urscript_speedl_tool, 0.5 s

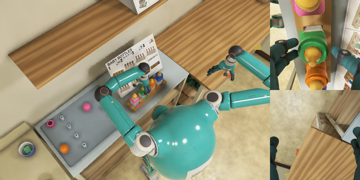R 554 1171 771, 0 100 1, -95 0 30, 126, tips 0 -75 146, 12 74 147, -12 74 147. L 73 1320 761, 2 100 -1, -60 2 80, 57, tips 0 37 145, 12 -37 147, -12 -36 147. Base. Camera 1453, 1 87 49, 100 -2 0

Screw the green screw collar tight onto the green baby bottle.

speedl(in_tool([0.000, 0.000, 0.000, 0.00, 0.00, 0.00]), a=5) # right
rq_move(0) # right
set_thumb([0.000, 0.000, 0.000]) # right
set_index([0.000, 0.000, 0.000]) # right
set_middle([0.000, 0.000, 0.000]) # right
speedl(in_tool([0.000, -0.004, 0.000, 0.00, 0.02, -1.93]), a=5) # left
rq_move(154) # left
set_thumb([0.000, -0.009, 0.000]) # left
set_index([0.000, 0.011, 0.000]) # left
set_middle([0.000, 0.010, 0.000]) # left
set_base([0.000, 0.000, 0.000])
